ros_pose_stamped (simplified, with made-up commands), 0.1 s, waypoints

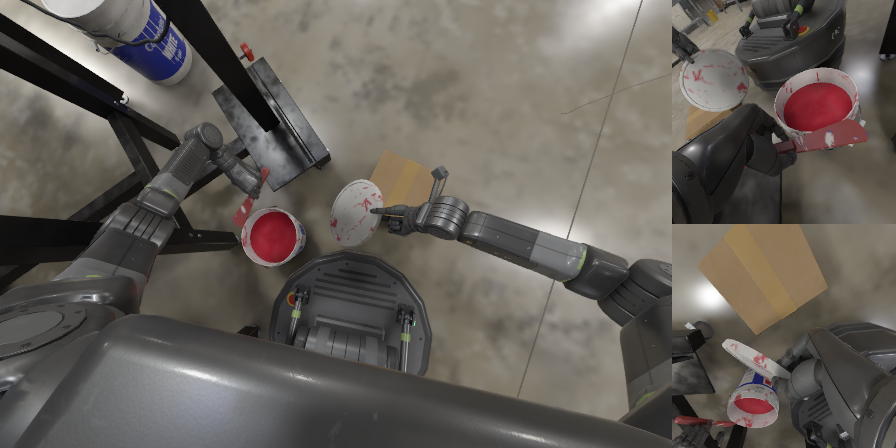R 388 -27 324, 0 88 -47, 0 -47 -88, 0, tips 16 28 124, 23 42 123, 5 41 123, -10 43 56, -22 42 51. L 398 397 247, -19 10 -98, 47 88 0, 9, tips 17 -29 124, 15 -62 125, 7 -45 62, -10 -43 56, -22 -42 51. Camera 298 15 975, 6 11 -99, 17 -98 -10
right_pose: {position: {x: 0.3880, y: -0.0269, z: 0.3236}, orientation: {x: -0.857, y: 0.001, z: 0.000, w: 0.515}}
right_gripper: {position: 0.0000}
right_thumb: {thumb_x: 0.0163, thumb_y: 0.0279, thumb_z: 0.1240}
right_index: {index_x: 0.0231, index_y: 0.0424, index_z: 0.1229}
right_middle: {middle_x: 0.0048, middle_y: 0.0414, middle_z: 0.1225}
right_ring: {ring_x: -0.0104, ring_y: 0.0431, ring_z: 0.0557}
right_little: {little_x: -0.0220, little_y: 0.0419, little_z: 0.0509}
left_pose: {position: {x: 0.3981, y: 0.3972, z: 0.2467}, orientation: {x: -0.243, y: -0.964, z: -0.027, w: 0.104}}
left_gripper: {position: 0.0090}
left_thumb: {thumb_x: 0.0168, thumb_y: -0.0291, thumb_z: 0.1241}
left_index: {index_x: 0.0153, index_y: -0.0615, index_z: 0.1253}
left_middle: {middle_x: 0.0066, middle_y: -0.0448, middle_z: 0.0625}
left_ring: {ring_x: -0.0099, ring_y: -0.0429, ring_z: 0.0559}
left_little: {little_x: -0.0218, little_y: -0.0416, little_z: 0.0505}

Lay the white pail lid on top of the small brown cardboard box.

right_pose: {position: {x: 0.4081, y: -0.0814, z: 0.3223}, orientation: {x: -0.856, y: 0.007, z: -0.003, w: 0.516}}
right_thumb: {thumb_x: 0.0176, thumb_y: 0.0414, thumb_z: 0.1204}
right_index: {index_x: 0.0210, index_y: 0.0382, index_z: 0.1213}
right_middle: {middle_x: 0.0056, middle_y: 0.0383, middle_z: 0.1213}
right_ring: {ring_x: -0.0101, ring_y: 0.0426, ring_z: 0.0558}
right_little: {little_x: -0.0213, little_y: 0.0410, little_z: 0.0516}
left_pose: {position: {x: 0.3981, y: 0.3972, z: 0.2468}, orientation: {x: -0.242, y: -0.964, z: -0.026, w: 0.104}}
left_gripper: {position: 0.0010}
left_thumb: {thumb_x: 0.0216, thumb_y: -0.0588, thumb_z: 0.1124}
left_index: {index_x: 0.0212, index_y: -0.0337, index_z: 0.1125}
left_middle: {middle_x: 0.0065, middle_y: -0.0451, middle_z: 0.0621}
left_ring: {ring_x: -0.0101, ring_y: -0.0435, ring_z: 0.0555}
left_little: {little_x: -0.0221, little_y: -0.0425, little_z: 0.0509}
